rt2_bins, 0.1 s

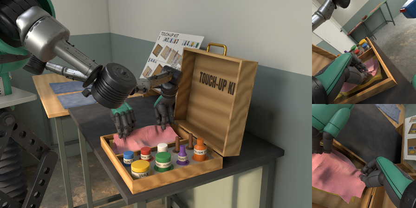R 477 -293 53, -10 -23 -97, 41 88 -25, 0, tips 16 44 122, 23 56 127, 4 54 126, -13 50 122, -29 51 110. L 321 -217 54, -10 -23 -97, 37 89 -25, 0, tips 12 -42 123, 20 -53 125, 2 -55 125, -13 -50 122, -28 -52 109. Base. Camera -354 -1016 509, 70 64 -31, 67 -75 -3

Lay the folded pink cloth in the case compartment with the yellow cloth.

0 128 128 128 128 128 128 205 128 121 129 128 133 128 128 132 129 128 129 128 128 131 128 128 128 128 128 128 128 211 128 135 130 128 123 128 128 125 128 128 127 127 128 126 128 128 128 128
